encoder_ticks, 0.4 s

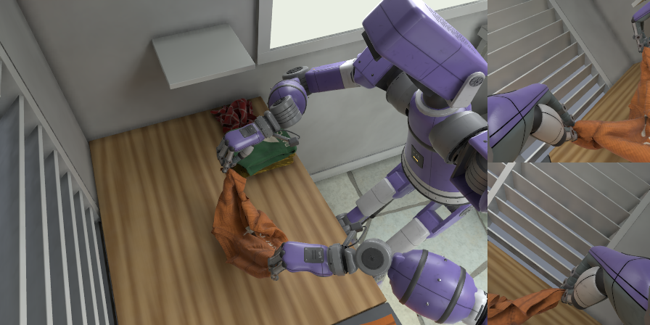R joints 62 47 -37 128 13 -69 51, 567 -163 1015, 52 5 -85, 85 8 52, 0, tips 14 43 124, 23 53 126, 5 42 122, -13 47 122. L joints 105 67 -87 123 31 -34 58, 557 151 1013, 43 -22 -88, -78 40 -48, 0, tips 16 -41 125, 22 -55 127, 4 -49 124, -13 -47 122. Torso joints 424. Base. Camera 752 442 1823, -23 -58 -78, -93 37 0
2758,2584,1622,3502,2194,1258,2627,0,14,43,124,23,53,126,5,42,122,-13,47,122,3237,2811,1063,3442,2397,1659,2709,0,16,-41,125,22,-55,127,4,-49,124,-13,-47,122,424,0,0,2048

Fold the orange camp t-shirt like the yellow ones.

2777,2582,1661,3530,2152,1286,2629,0,22,85,97,17,22,109,6,35,118,-13,48,122,3210,2857,1156,3472,2300,1665,2804,0,22,-86,96,18,-25,111,5,-37,118,-13,-47,122,424,0,0,2048
